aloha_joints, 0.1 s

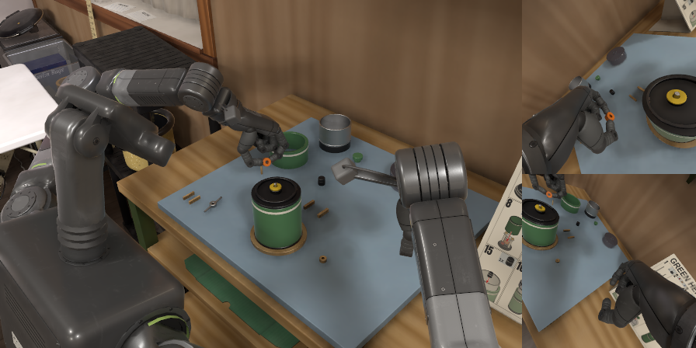R joints 135 70 -84 111 -76 84 -162, 449 -279 186, -1 0 -100, 88 47 -1, 16, tips 17 25 106, 17 69 108, 6 44 74, -10 40 66, -21 39 59. L joints 121 45 -83 115 83 -76 58, 502 101 112, -3 -10 -99, -96 29 0, 4, tips 18 -33 106, 18 -61 108, 7 -44 68, -10 -41 60, -21 -41 54. Torso joints 149. Base. Camera -84 -587 745, 52 62 -59, 74 -67 -6
[2.107, 0.788, -1.452, 2.002, 1.442, -1.333, 1.015, 0.04, 0.018, -0.033, 0.106, 0.018, -0.061, 0.108, 0.007, -0.044, 0.068, -0.010, -0.041, 0.060, -0.021, -0.041, 0.054, 2.360, 1.228, -1.464, 1.944, -1.318, 1.472, -2.830, 0.17, 0.017, 0.025, 0.106, 0.017, 0.069, 0.108, 0.006, 0.044, 0.074, -0.010, 0.040, 0.066, -0.021, 0.039, 0.059, 0.149, 0.000, 0.000, 0.000]

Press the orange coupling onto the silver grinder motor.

[2.023, 0.853, -1.454, 2.035, 1.403, -1.243, 1.026, 0.02, 0.018, -0.034, 0.105, 0.019, -0.058, 0.107, 0.007, -0.044, 0.067, -0.010, -0.041, 0.060, -0.021, -0.040, 0.055, 2.360, 1.227, -1.464, 1.945, -1.318, 1.472, -2.830, 0.17, 0.017, 0.025, 0.106, 0.017, 0.069, 0.107, 0.006, 0.044, 0.074, -0.010, 0.040, 0.066, -0.021, 0.039, 0.059, 0.149, 0.000, 0.000, 0.000]
